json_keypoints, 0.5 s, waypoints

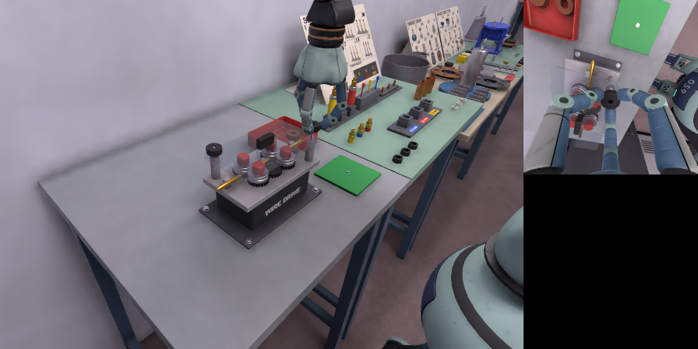R 381 -9 178, 1 0 -100, -97 25 -1, 24, tips 0 -20 146, 17 9 146, -18 10 146. Base. Camera 68 484 467, 54 -60 -59, -73 -68 3
{"arm": {"points": [380.4, -9.6, 297.8, 402.2, -14.9, 177.9, 360.0, -3.9, 177.7], "thumb": [0.0, -19.8, 146.0], "index": [16.6, 9.2, 146.1], "middle": [-18.1, 10.0, 145.5]}, "base": [0.0, 0.0, 0.000]}

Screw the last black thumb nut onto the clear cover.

{"arm": {"points": [381.5, -10.0, 292.5, 396.2, -13.6, 172.5, 368.0, -6.2, 172.4], "thumb": [0.0, -10.0, 142.0], "index": [4.2, 1.4, 139.9], "middle": [-7.1, 3.4, 139.8]}, "base": [-0.1, 0.1, 0.000]}
